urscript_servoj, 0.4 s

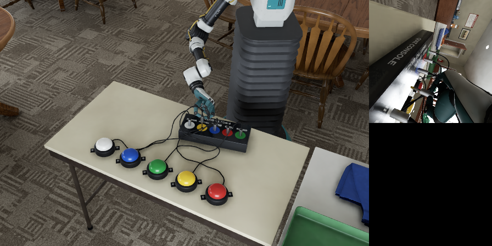R joints -5 36 101 62 -26 -101, 526 -379 117, 84 -32 -44, 37 93 2, 3, tips 18 35 106, 19 59 108, 7 46 62, -10 43 56, -22 42 51. Torso joints 387. Base. Camera 1829 -487 1315, -73 2 -68, 2 100 0
servoj([-0.0814, 0.6271, 1.7683, 1.0863, -0.4584, -1.7682])
rq_move(248)
set_thumb([0.018, 0.035, 0.106])
set_index([0.019, 0.059, 0.108])
set_middle([0.007, 0.046, 0.062])
set_ring([-0.010, 0.043, 0.056])
set_little([-0.022, 0.042, 0.051])
set_torso([0.387])
set_base([0.000, 0.000, 0.0000])

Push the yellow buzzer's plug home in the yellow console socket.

servoj([-0.0750, 0.6063, 1.7485, 1.0865, -0.4619, -1.8013])
rq_move(255)
set_thumb([0.018, 0.039, 0.105])
set_index([0.019, 0.055, 0.106])
set_little([-0.021, 0.042, 0.051])
set_base([0.000, 0.000, -0.0001])
